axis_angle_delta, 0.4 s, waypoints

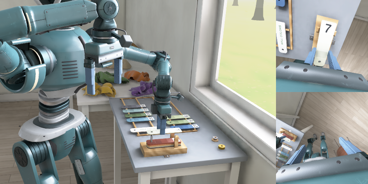R 377 -179 412, 0 0 -100, 0 -100 0, 110. L 360 223 104, 0 -1 -100, 69 -73 1, 39. Base. Camera 869 -810 668, -49 81 -33, 85 53 3

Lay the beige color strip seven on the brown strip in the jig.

left position: 0.0 0.0 -1.1; gripper: 3.3
base: 0.0 0.0 0.0
